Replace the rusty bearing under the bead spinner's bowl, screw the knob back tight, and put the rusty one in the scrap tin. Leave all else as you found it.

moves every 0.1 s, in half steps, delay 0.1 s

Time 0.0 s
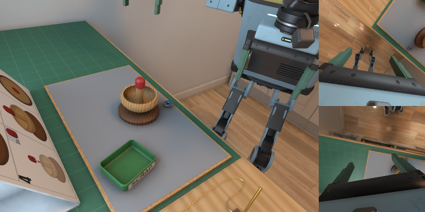C539 R491554443501600500586499449110e499515517 L566564356501600500413500550110e641520344

hold
B505501500
B518504500
B533508500
B542510500
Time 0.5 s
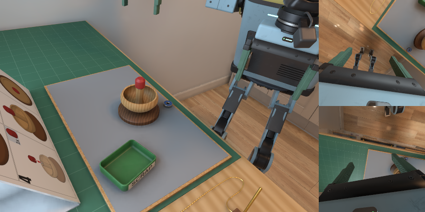C539 R490553439501600499586499449110e498515514 L565563352500600500414501550110e640520341

B542510500
B532508500
B516504500
hold
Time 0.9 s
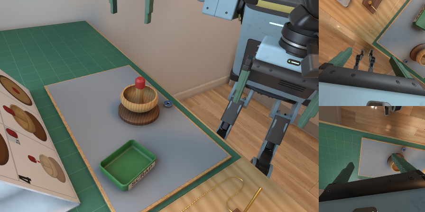C539 R485554422501600501586499449110e493515497 L560564335501600501413500550110e635520324

hold
hold
hold
hold
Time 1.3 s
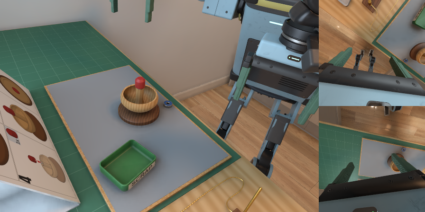C539 R485553423501600500586499449110e493515497 L560564336501600500414500550110e634520323

hold
hold
R502504486500518500460
R505508467500538500460
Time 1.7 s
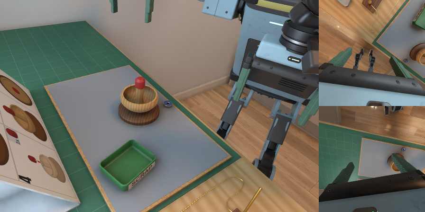C539 R485554422501600500585499448110e492515497 L560564336501600500413500550110e634520323

R510512447500562500460
R515516432498582499460
R518520422497594501464
R517520417497598501500
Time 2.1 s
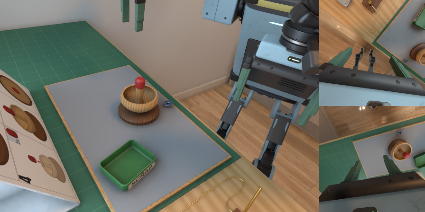C539 R487556412501600500555500417066e495502488 L560564335501600500413500550110e634520323

R516520417498600499500
R516520417498600499500
R517520419497598501500e511474412
R515520423497596501500e487510425
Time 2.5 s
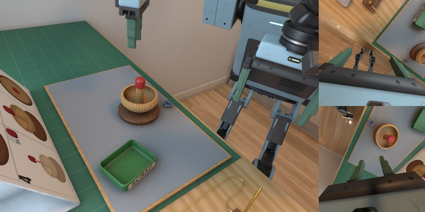C539 R490561392500600501474501403044e500487468 L560564335501600500413500550110e634520323

R514520425498594499500e475530432
R513520426498590499500e473540436
R511514441498572499500e480534450
R507510461498550499500e494514466
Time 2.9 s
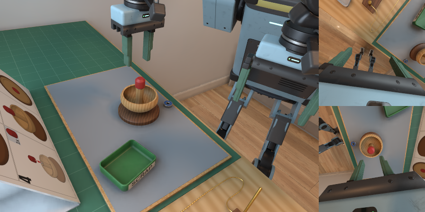C539 R493565377500600501423500436044e496492451 L560564335501600500413500550110e634520323

R505504480497528501500e502500481
R503502493
R501500498500502500500
hold
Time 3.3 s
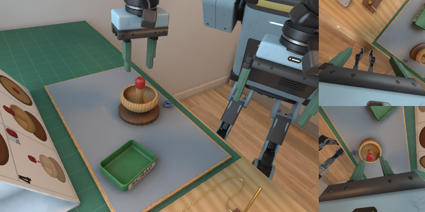C539 R494567371500600500410500457044e495494446 L560564335501600500413500550110e634520323

hold
hold
R501506503
R502512505
R504522511
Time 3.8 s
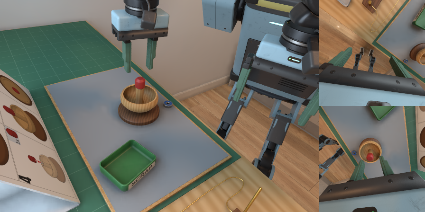C539 R494567372500600500410500457044e495494446 L560564335501600500413500550110e634520323

R505530513
R504534511
R502534505
R501532503
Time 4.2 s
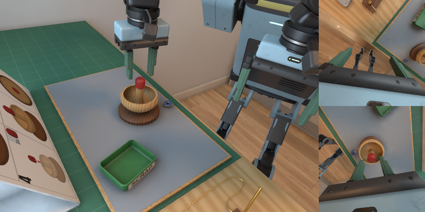C539 R495573374500600500410500457044e494495447 L560564335501600500413500550110e634520323

R499528502
R500520500
R500512500
hold
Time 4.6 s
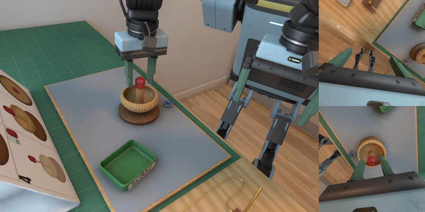C539 R495579374500600500410500457044e493497446 L560564335501600500413500550110e634520323

R500502500
hold
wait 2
R500500500500500500460
R500500500500500500460
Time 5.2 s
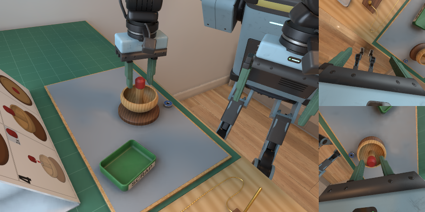C539 R495580374500600500410500457044e493497446 L560564335501600500413500550110e634520323

R500500500500500500462
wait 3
R500502500
R500508500500496500500
R500510500500472500500
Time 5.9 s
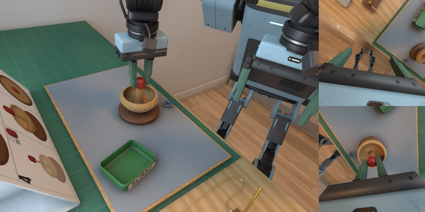C539 R495580374500600500410500457025e493497446 L560564335501600500413500550110e634520323

R500510500500432500500
R500510500500402500500
R500510500500394500500
R500510500500392500500
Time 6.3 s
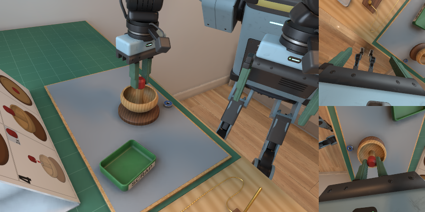C539 R495580374500600500436500423025e491500447 L560564335501600500413500550110e634520323

R500508500502392501500
R500508500502394501500
R500506500502394501500
R500506500502394501500e487526505
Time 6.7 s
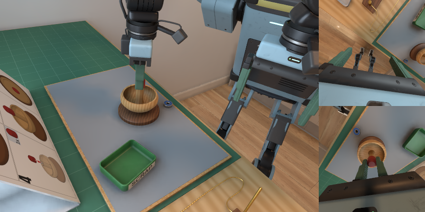C539 R495580374500600500512500401025e488504448 L560564335501600500413500550110e634520323

R502506501502392501500
R501506503502394501500
R501506503502394501500
R501506503502394501500
